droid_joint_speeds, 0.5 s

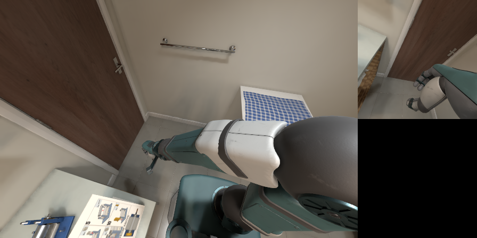R joints -67 2 144 -4 13, 193 376 203, -11 7 -99, 54 84 0, 33, tips 15 23 124, 21 71 126, 4 71 125. Torso joints 660. Base. Camera 14 189 803, 59 13 -80, 21 -98 0

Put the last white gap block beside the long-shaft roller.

[0.00, 0.00, 0.00, 0.00, 0.00, 0.66, 0.000, 0.000, 0.000, 0.000, 0.000, 0.000, 0.000, 0.000, 0.000, 0.000, -0.114, 0.001, -0.025]
